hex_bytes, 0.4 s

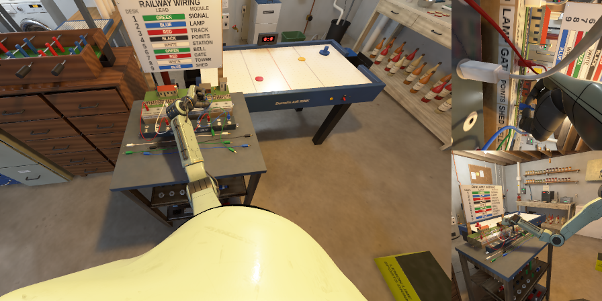R -95 576 740, 73 49 48, -47 -14 87, 0, tips 22 42 129, 24 67 132, 8 55 75, -13 51 67. Base. Camera 668, 0 81 58, 100 0 0

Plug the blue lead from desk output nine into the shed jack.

8547F1837800800800FFF8118247F680A7E97EB800800800800800800800800800
